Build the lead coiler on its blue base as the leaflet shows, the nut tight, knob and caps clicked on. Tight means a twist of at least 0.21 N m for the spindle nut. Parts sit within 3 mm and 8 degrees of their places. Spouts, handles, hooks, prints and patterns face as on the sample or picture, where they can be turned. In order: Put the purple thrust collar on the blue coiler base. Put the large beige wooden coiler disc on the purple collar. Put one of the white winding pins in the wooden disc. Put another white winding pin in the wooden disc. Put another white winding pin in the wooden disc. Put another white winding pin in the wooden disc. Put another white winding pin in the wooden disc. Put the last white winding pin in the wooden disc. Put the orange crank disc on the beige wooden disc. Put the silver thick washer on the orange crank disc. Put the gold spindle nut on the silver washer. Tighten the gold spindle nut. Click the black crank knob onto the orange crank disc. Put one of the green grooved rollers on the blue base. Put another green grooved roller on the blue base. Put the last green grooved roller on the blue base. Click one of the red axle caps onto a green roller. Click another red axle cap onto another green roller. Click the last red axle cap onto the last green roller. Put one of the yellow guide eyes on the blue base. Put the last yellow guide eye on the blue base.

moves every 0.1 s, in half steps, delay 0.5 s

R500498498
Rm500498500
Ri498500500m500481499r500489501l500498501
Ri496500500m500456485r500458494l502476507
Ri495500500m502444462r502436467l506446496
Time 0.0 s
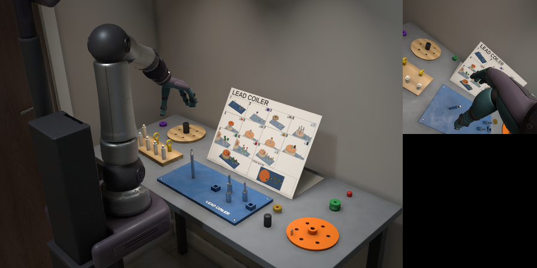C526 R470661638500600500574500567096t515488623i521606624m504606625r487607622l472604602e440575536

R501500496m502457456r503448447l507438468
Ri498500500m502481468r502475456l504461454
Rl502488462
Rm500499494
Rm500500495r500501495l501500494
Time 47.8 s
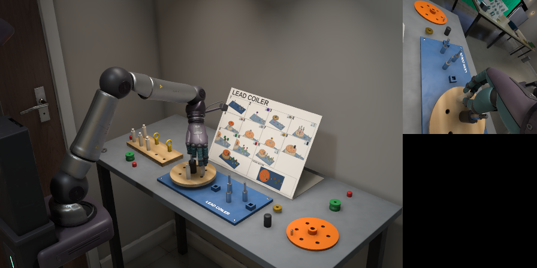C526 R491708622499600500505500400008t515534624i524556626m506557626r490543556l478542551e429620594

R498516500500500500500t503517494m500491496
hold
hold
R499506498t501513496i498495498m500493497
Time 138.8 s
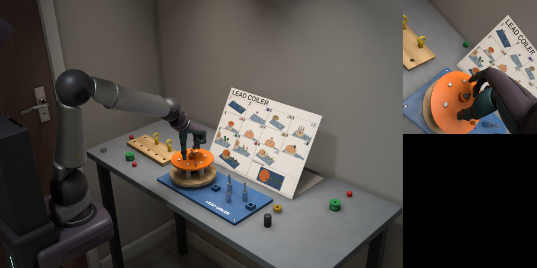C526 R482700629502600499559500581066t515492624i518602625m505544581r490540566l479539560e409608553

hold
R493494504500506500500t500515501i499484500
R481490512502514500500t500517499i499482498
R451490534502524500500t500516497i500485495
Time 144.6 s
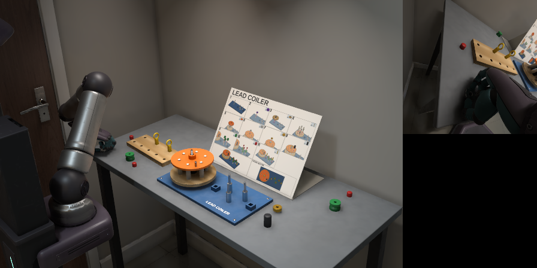C526 R387733696500600500598500522013t517527606i517566607m506544568r490540560l479540554e407634628

R516468485500490500500e516480475
R538462470500484500500e530464451
R567454452500480500500e540446423
R589448435500480500500e542434397
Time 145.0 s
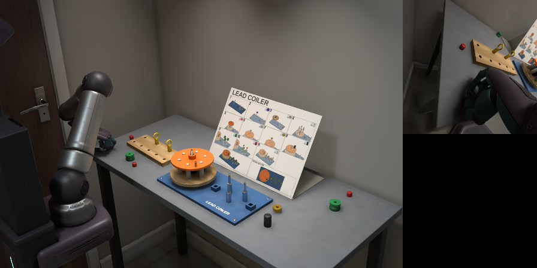C526 R387731696499600500598501522013t517527606i517566608m506544565r490541559l478541552e407633627

R604448424500482500500e536430381
R607450418500484500500e525434374
R610454417500486500500e511440371
R610456417500488500500e497446372
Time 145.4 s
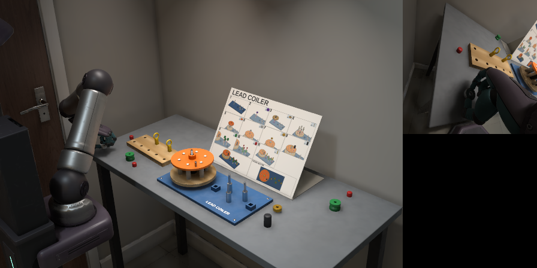C526 R392725693499600500596501529013t517527606i518566607m506544564r490541558l478541552e411628620

R612458417500488498500e480452376
R610458417500490498500
R610458417500490498500
R610460417500490500500
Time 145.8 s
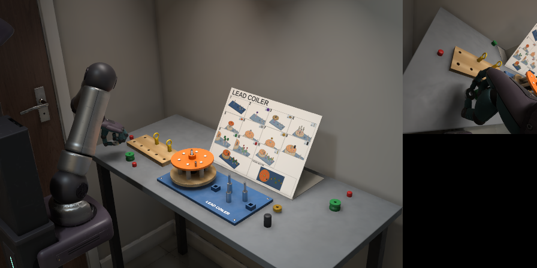C526 R407718682499600500593501538013t517527606i518566607m506544564r490541558l478541552e416616599

R612460417500490500500
R612460417500490500500
R612460417500490498500
R614460418500490498500
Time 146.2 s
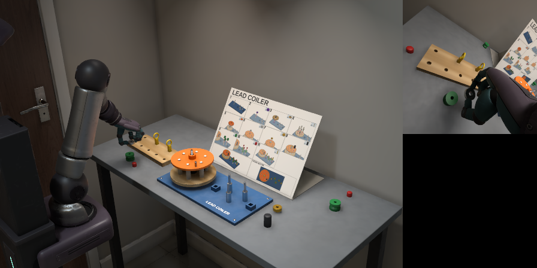C526 R426711669500600500590500544013t517527606i518566607m506544564r490541558l478541552e411609579

R614462418500488498500
R614464418500486500500
R614466416500484500500
R612470417500482498500
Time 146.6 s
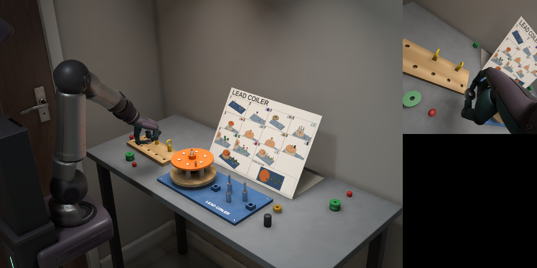C526 R444705656499600500587501549013t517527606i518566607m506544564r490541558l478541552e399605567

R609478419500478498500e541504475
R590492433500476498500e555506468
R558510454500480500500
R526520477500486500500
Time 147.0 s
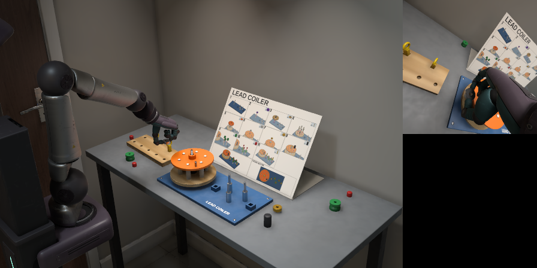C526 R466698641499600500583500555013t517527606i518566607m506544564r490541558l478541552e393605564

hold
R500508498
hold
hold
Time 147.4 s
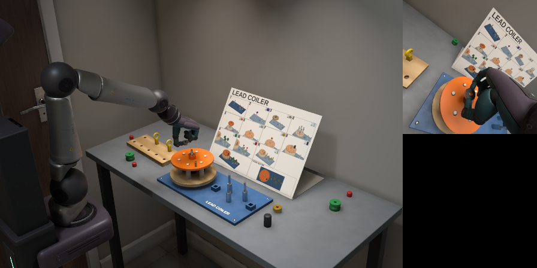C526 R481696631500600500577500564013t517527606i518566607m506544564r490541558l478541552e401605560

hold
R499502498
R499506498
R497512497498500500500t501502499r499501499
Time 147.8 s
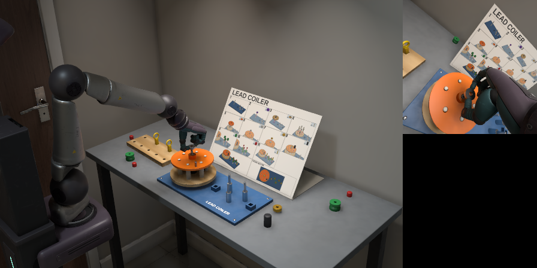C526 R483698629500600500574500567013t517527606i518566607m506544564r490541558l478541552e403606559

R498516500
R498520500
R500524498
R499522498
R499520498
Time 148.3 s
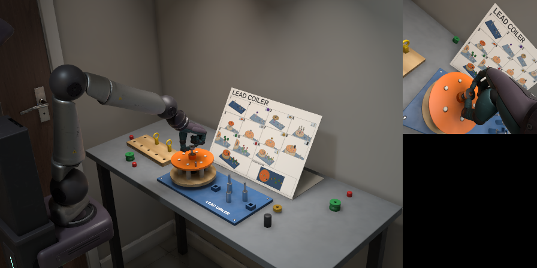C526 R483700629500600500574500567013t518527606i518566607m506544564r490542557l478541552e404606559

hold
hold
hold
Rt500502499i501497499
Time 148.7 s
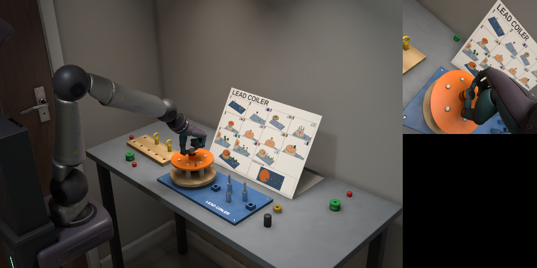C526 R483704629500600499574501567013t518527607i518565607m506544564r490542557l478541552e406606559

Rt500501500i500499500
Rt500499500i500501500
Rt499496501i499503500
Rt499494501i499505500
hold
Rt500498499m500499503r500500502l500500502
Rt500500499m500500506r500499504l500500503
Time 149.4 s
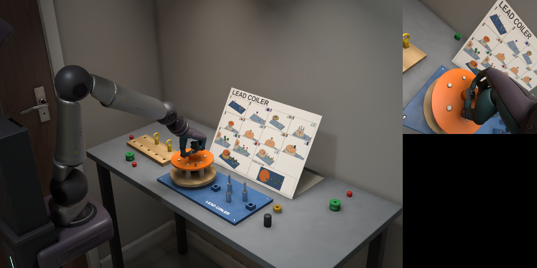C526 R483705629500600499574500567013t518527607i518566607m506544564r490542557l478541552e407607559

Ri500501500m500500506l500500503
R500488498t499500500m500500506l501498505
R498478500m500499505r500500502l501498503
R498478500r500500502l501499503
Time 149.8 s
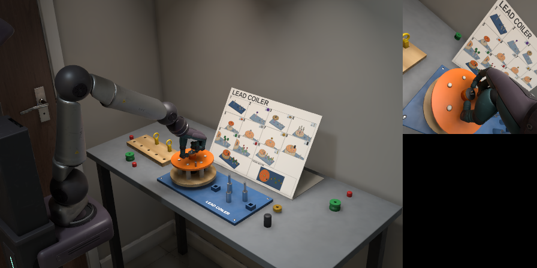C526 R483705629500600499574500567022t517521607i517571608m506544564r490542557l478541552e407607559

Rm500500502r500500502l500500502
Rr500500502
Rr500500502
hold
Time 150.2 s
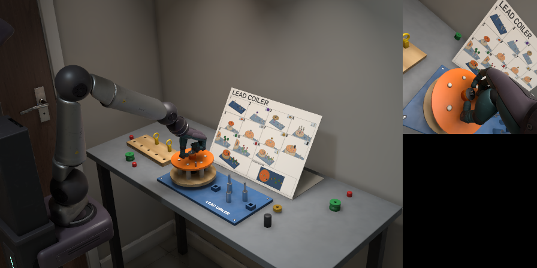C526 R483704629500600499574501567021t517522607i517572608m506544571r490541561l478540557e406606559

Rr500500501
Rt500500501i500501502m500500501
Rt501495508i500508510m499501511
Rt502483516i501521517m499513533r500499501
